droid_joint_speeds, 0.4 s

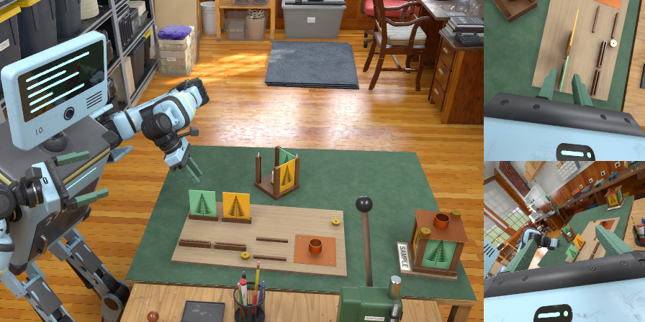R joints 96 50 -13 134 -88 60 42, 405 -139 415, 48 87 -7, 81 -47 -35, 110. L joints 142 53 -88 136 -98 101 99, 440 237 180, 49 18 -85, 34 -94 -1, 30. Torso joints 370. Base. Camera 1130 -783 1028, -39 75 -54, 89 45 -2

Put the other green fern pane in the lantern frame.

[0.00, 0.00, 0.00, 0.00, 0.00, 0.00, 0.00, 0.00, -0.08, 0.00, -0.02, 0.09, -0.09, -0.06, 0.07, 0.73, 0.000, 0.000, 0.000, 0.000]
